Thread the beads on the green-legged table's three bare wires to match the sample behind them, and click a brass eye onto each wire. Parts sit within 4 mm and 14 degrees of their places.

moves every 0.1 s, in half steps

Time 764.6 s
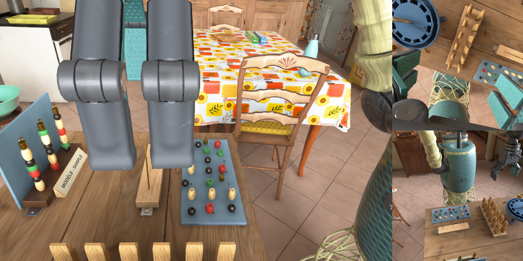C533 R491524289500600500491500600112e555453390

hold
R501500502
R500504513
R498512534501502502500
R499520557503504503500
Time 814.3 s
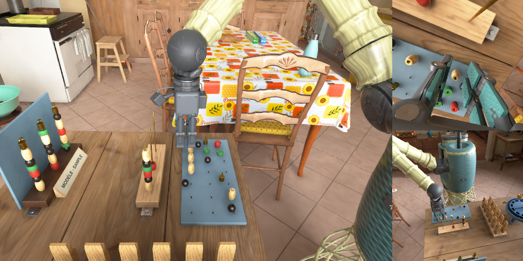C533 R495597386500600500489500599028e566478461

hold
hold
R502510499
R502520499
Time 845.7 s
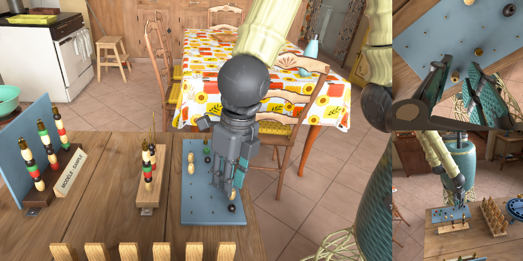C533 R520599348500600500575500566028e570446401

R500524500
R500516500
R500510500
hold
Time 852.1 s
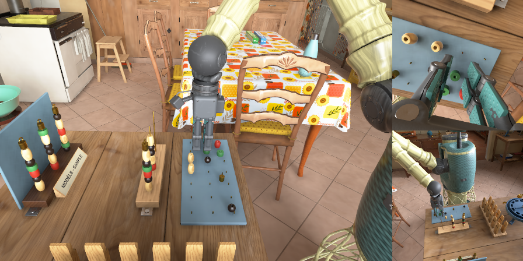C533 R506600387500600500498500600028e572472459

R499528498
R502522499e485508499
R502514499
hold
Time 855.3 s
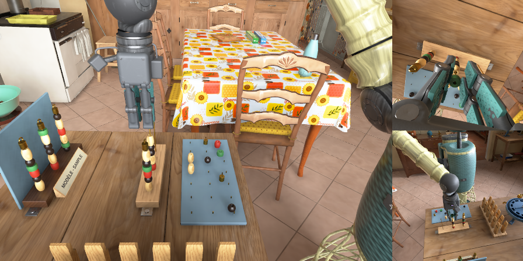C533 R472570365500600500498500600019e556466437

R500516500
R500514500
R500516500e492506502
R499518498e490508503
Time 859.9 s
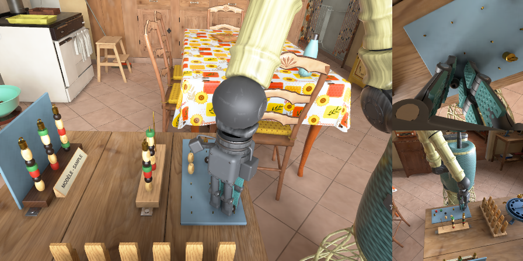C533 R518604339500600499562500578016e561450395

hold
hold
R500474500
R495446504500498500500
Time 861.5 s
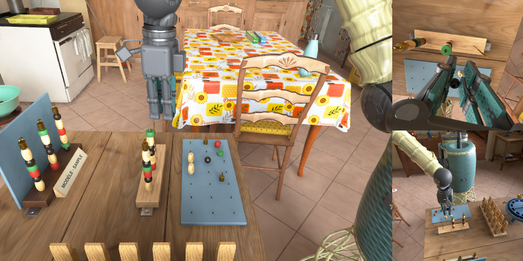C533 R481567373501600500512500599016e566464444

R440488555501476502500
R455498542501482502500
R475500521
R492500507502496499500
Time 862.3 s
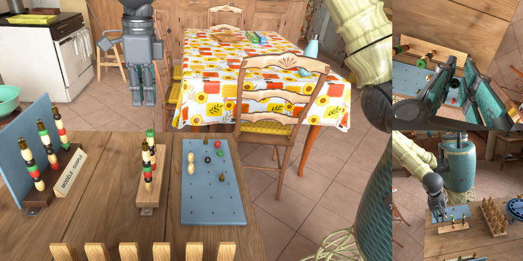C533 R471567382500600500497500600016e562470449

R501528497
R501524497
R502528499e489510506
R500540500e485514505
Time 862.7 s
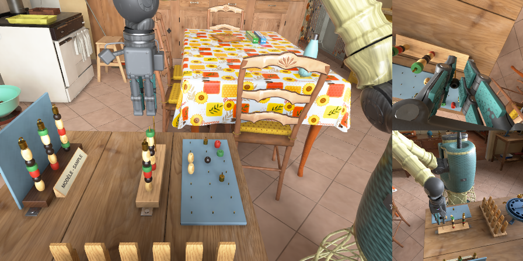C533 R471573382500600500497500600016e560471449

R500556500e482516502
R499566498e476516497
R501570497e472518497
R500568500
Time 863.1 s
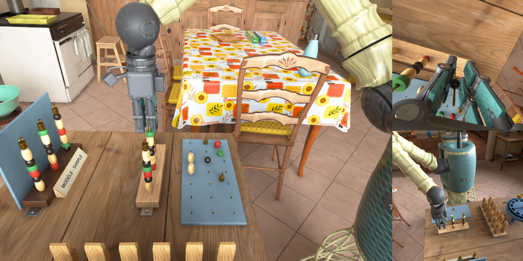C533 R471586382501600500497500600015e555475448

R500554500
R499536498499500503513
R502518499
R502506499500500500500
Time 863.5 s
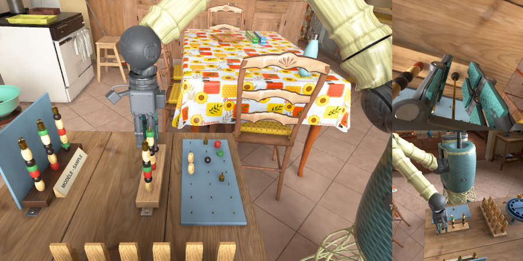C533 R471595382500600500497500600028e551477447

hold
hold
hold
R526496502
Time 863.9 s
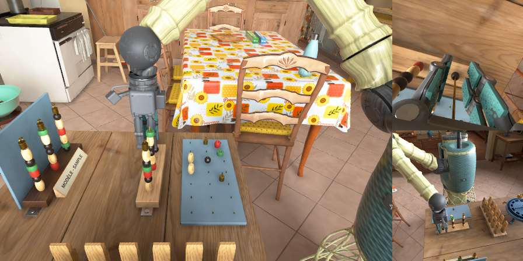C533 R471595382500600500497500600028e551477447

R555494501500498500500e534490521
R582492501500490500500e548488533
R596494498500478500497e555490539
R602500497500460500500e553500546
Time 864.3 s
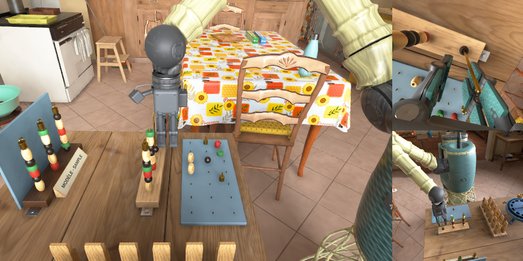C533 R486594382500600500490500599025e561474453

R602506497502446499500e546512552
R602508497501438497500e543522555
R600510497499438498500e540524552
R585508498499446498500e534522546
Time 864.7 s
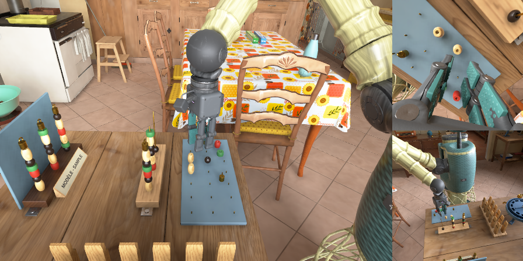C533 R508596382499600500449500586025e571478465

R565508498501460497500e523518532
R535506497501478497500e512512517
hold
hold
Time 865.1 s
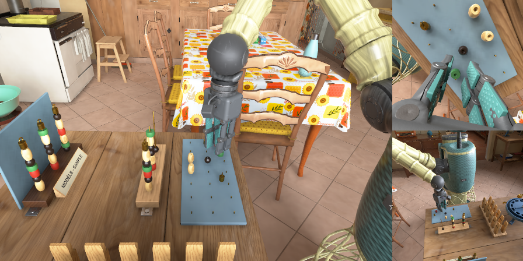C533 R517597381500600500434500575025e574480469

R500500500500500500500
hold
hold
R500512500
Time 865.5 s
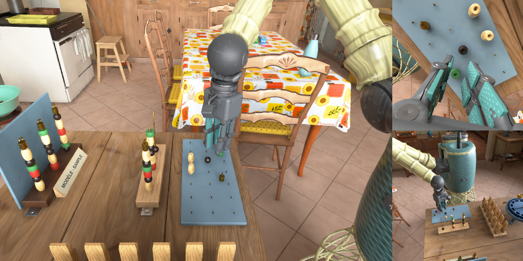C533 R517597382500600500434500575025e574480469

R500524500
R500530500
R500528500
R500522500
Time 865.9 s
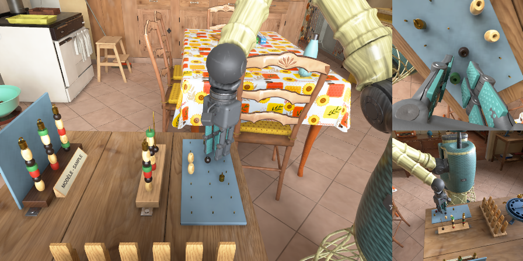C533 R517603382500600500434500575025e571481468

R499514498
hold
hold
R502498499500500500489
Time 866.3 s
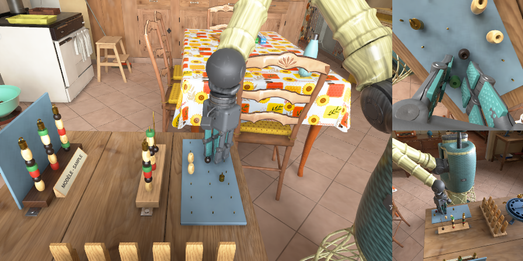C533 R517605382500600500434500575025e569481467

hold
R500500500
hold
hold
R500500500500500500492
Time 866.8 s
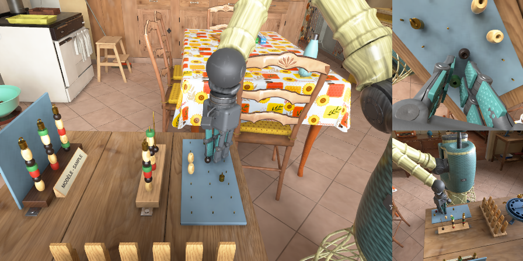C533 R517605382500600500434500575019e570481467

hold
hold
R499478498500500500504e511502509
R497452499500502500500e525496513
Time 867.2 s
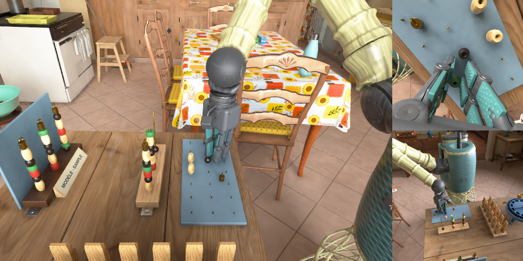C533 R517603382500600500434500575019e571481468

R479432500500510500500e528486503
R458422499500520500500e522478491
R442424498502530499500e510474480
R435430500500534500500
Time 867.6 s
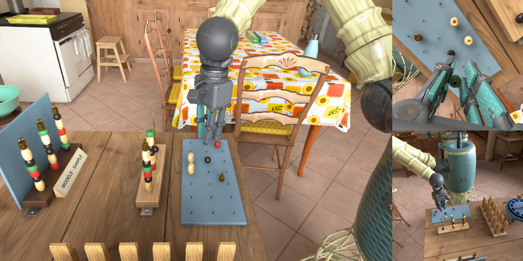C533 R509587382500600500445500583019e575477467

R429434500500534500500
R424438499500536500500
R420444499501536502500e480474458
R418450499501536502500e474480460
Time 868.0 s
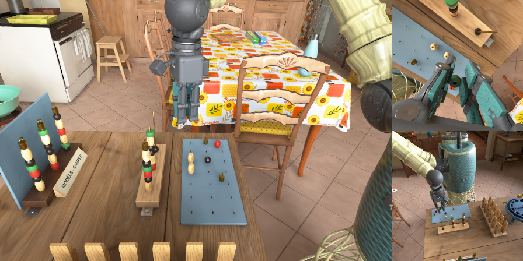C533 R493574382500600500469500595019e573471459

R414456500500534500500e469482455
R414464500500534500500e466484452
R426476499501528502500e466490460
R445488499501520502500e474494471
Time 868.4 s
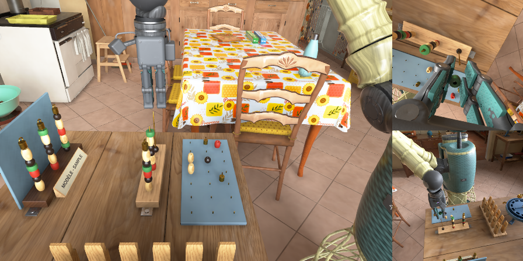C533 R475566382501600500492500600019e566468450

R471496501501512502500e484498484
hold
hold
hold
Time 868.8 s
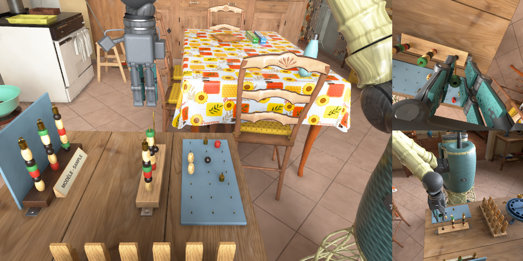C533 R472566382500600500498500600019e564468448

R499514498
R500526500
R500528500
R500524500
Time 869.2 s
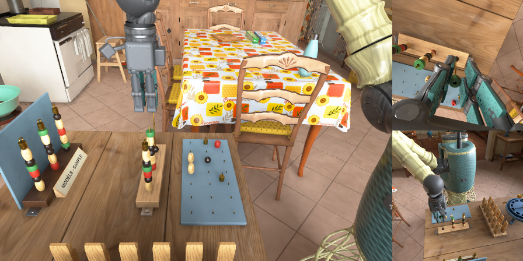C533 R472570382500600500498500600019e562469447

R500530500
R499540498
R499554498e479516500
R502566499e473520502
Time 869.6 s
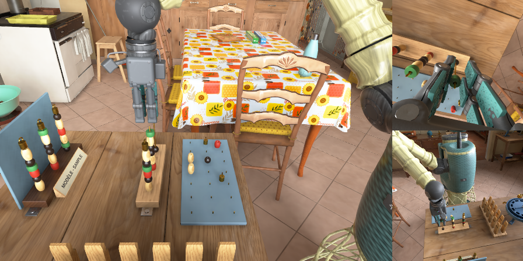C533 R471579382500600500498500600019e559471447

R502570499e470520499
R500568500
R502556499
R502538499500500500510
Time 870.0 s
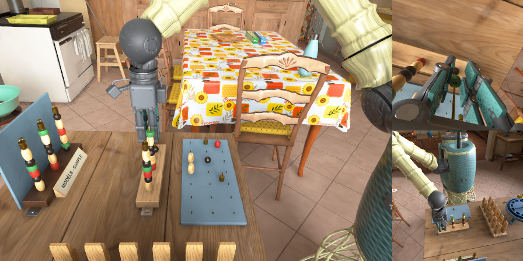C533 R472593382500600500498500600019e553474446

R499516498
R499504498
hold
hold
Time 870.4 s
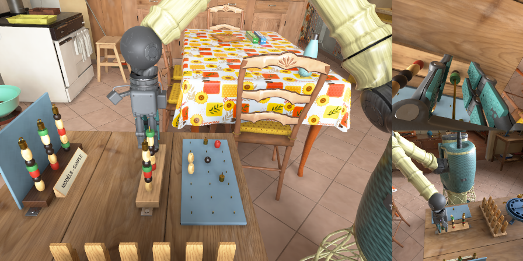C533 R472595382500600500498500600029e552475445

hold
R527496500
R559492500e538486519
R588496493e549480520
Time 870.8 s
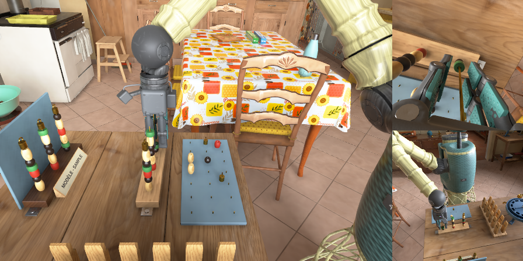C533 R480594382500600500498500600029e556473447

R598504483e545476511
R583512469e528476495
R558514465e507482483
R528510476
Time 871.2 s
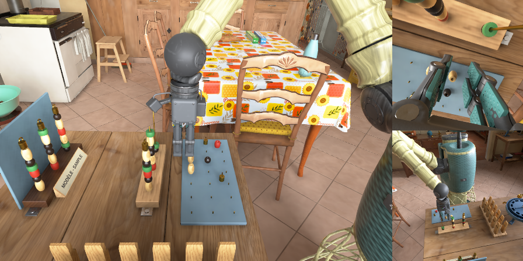C533 R495597376500600500498500600029e562468446

R508504491
hold
hold
R501508497
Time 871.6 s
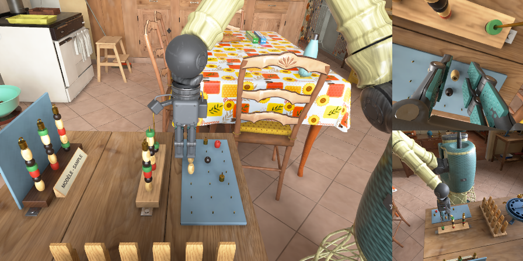C533 R495597376500600500498500600029e562468446

R502520499
R500526500
R500524500
R502518499
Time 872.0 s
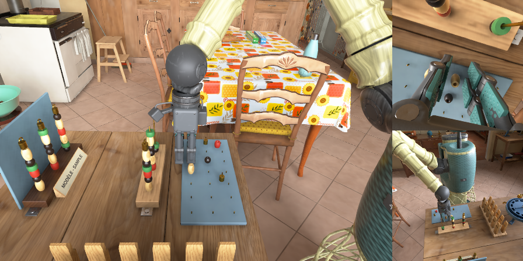C533 R496602376500600500498500600029e559469444

R500510500
R500504500
hold
R499498498500500500482
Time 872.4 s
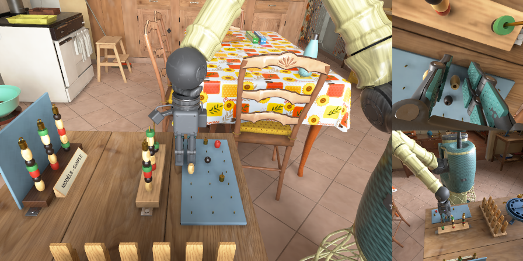C533 R496603376500600500498500600029e558469444

R499498498
hold
hold
hold
R500500500500500500494
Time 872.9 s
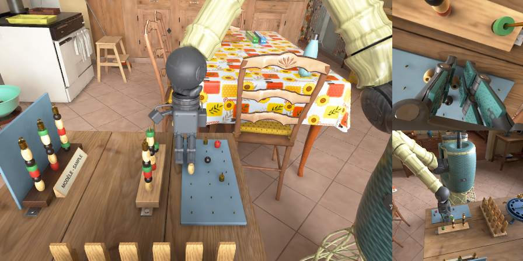C533 R495603376500600500498500600016e558469444

hold
hold
R502472499e519496513
R500440500e536490520
R494410502e547486523
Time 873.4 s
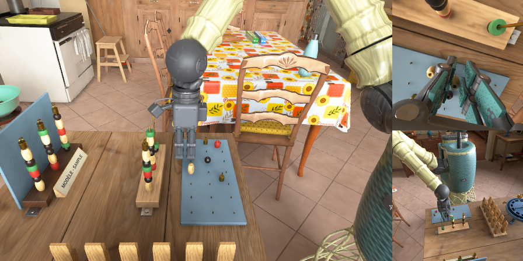C533 R495597376500600500498500600016e562468446

R482396504e547484521
R466394507e537488516
R451400512e521494508
R432414516e502500499
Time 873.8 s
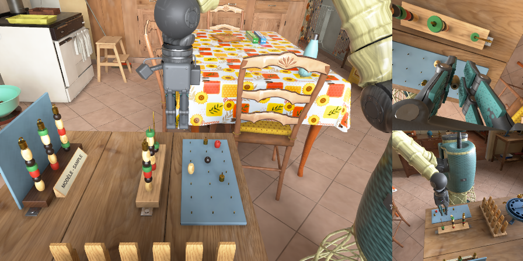C533 R489575378500600500497500600016e570466449

R418430520e483504493
R420456519e472508490
R433478515501500502500e469508489
R459494509e480506492
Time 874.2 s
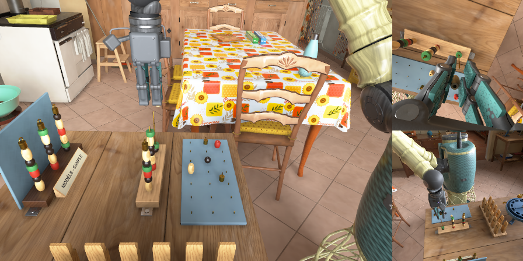C533 R473564382501600500498500600016e565467448

hold
R500500500
hold
R500502500
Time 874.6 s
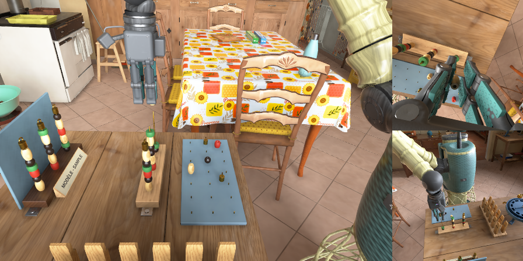C533 R472564382500600500498500600016e564467447

R500514500
R502524499
R502528499
R500524500
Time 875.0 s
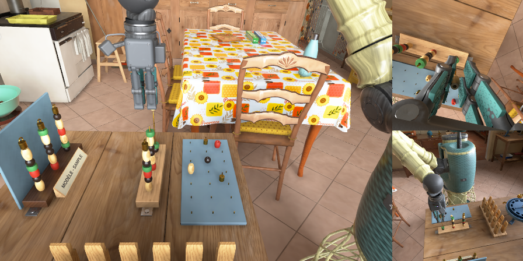C533 R472569382500600500498500600016e563468447

R500530500
R499538498e484512501
R501552497e478516503
R502562499e475516500
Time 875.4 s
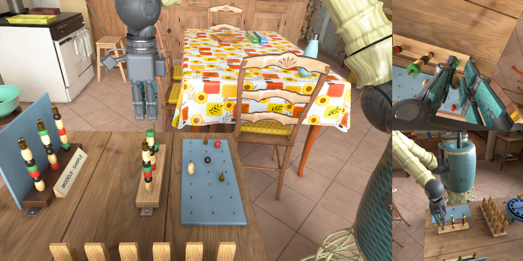C533 R472577382500600500498500600016e560470447

R500568500e472516497
R500566500e473518494
R502554499e477514495
R502536499500500500512e484510497
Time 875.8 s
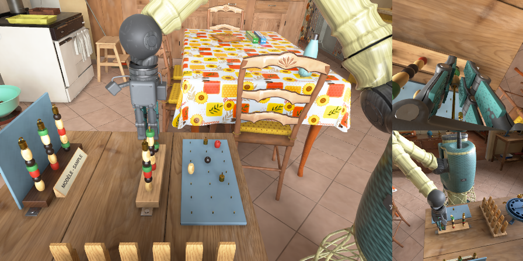C533 R472591382500600500498500600016e554474446

R499516498
hold
hold
hold
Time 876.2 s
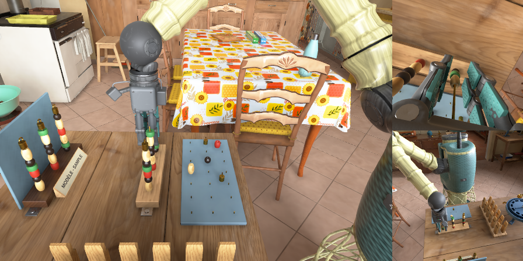C533 R472593382500600500498500600028e553474446

hold
hold
R527496500
R558494502500498500500
R585494504500486500500e553488535
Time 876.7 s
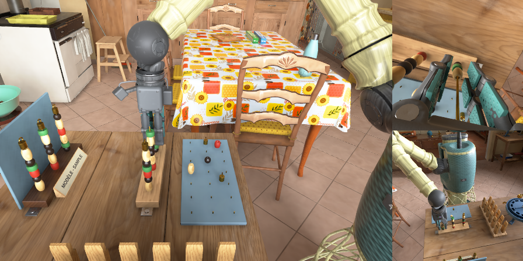C533 R477592383500600500497500600028e557472447

R599498506500470500495e558498551
R601506514500448500500e557514566
R601512520500432500500e557530578
R597516526501424497500e554544583
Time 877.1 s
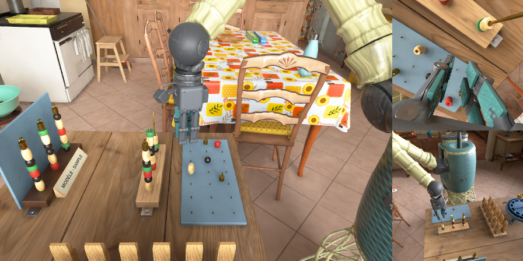C533 R498593385499600500463500593023e569475461

R594518531501424497500e554552583
R578514527501436497500e549548573
R562512522502450499500
R531508513502472499500
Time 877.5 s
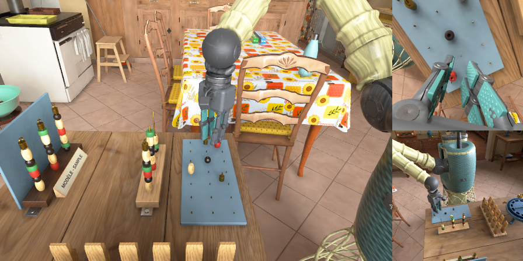C533 R515597391499600500425499566023e580484476

R511502503
R500500500499498498500
hold
R500500500
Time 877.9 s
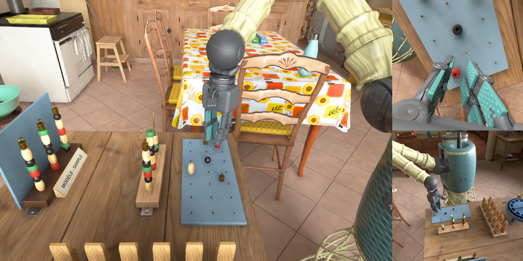C533 R517597391500600500422500562023e581486478

hold
R499510498502502499500
R500522500500504500500
R500530500
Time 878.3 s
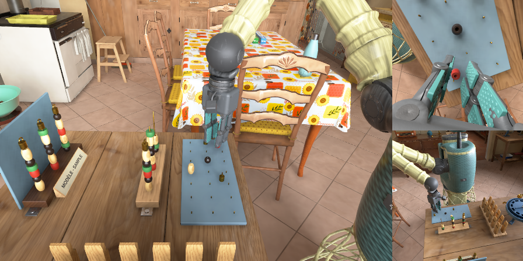C533 R517599391500600500423500563023e580486477

R500530500e483508499
R501520497e485506499
R499512498e491504499
Re496502499
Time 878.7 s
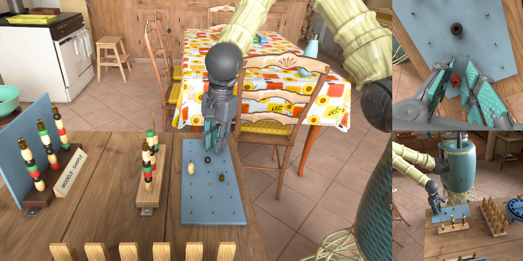C533 R517604391500600500423500564023e577487476

hold
hold
R502500499500500500490
hold
